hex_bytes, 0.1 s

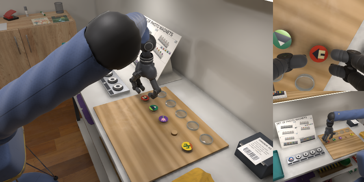R 45 621 863, 0 100 1, -71 -1 70, 39, tips 0 -32 159, 15 30 160, -15 30 160. Base. Camera 672, 0 57 82, 100 0 0

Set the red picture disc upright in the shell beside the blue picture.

80480880D800800800BD2800800800800800800800800800800800800
